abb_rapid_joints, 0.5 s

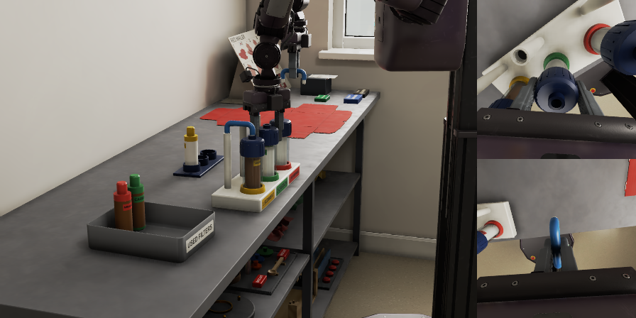R joints 135 63 -129 138 -78 14 -3, 339 -245 252, 1 0 -100, -31 -95 0, 11. L joints 114 17 -131 112 -52 10 -56, 410 73 142, 0 0 -100, -83 -56 0, 57. Torso joints 751. Base. Camera 375 1831 582, 6 -96 -27, -100 -6 -1
T_ROB_R: MoveAbsJ [135.1,62.9,-129.1,137.6,-77.5,13.9,-2.7], vmax, fine, tool0;
T_ROB_R: g_MoveTo 10.8;
T_ROB_L: MoveAbsJ [113.8,16.8,-130.6,111.6,-51.5,9.7,-56.1], vmax, fine, tool0;
T_ROB_L: g_MoveTo 56.6;
Set_torso [750.8];
Set_base [0.0,0.0,0.0];

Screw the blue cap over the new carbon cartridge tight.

T_ROB_R: MoveAbsJ [135.1,62.9,-129.1,137.5,-77.6,13.9,-2.8], vmax, fine, tool0;
T_ROB_R: g_MoveTo 0.0;
T_ROB_L: MoveAbsJ [114.2,16.2,-131.0,111.5,-50.9,10.0,-107.9], vmax, fine, tool0;
T_ROB_L: g_MoveTo 48.3;
